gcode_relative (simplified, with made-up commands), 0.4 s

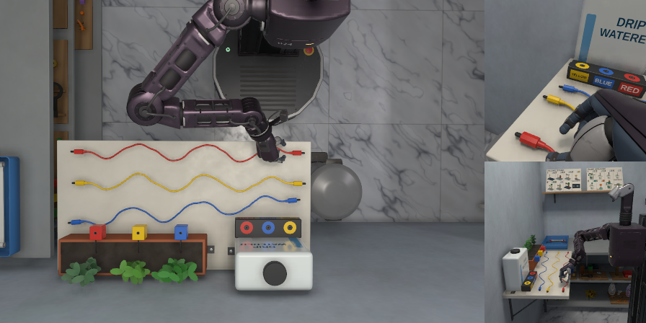R 391 -12 44, 0 54 -84, 100 -1 0, 14, tips 13 20 105, 13 58 106, 5 36 62, -8 34 55, -18 32 50. Base. Camera 399 -160 1207, 2 2 -100, 0 100 2

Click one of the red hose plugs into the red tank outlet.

G91 G1 X1.8 Y19.1 Z-7.2 A0.0 B0.0 C0.0 S14.0
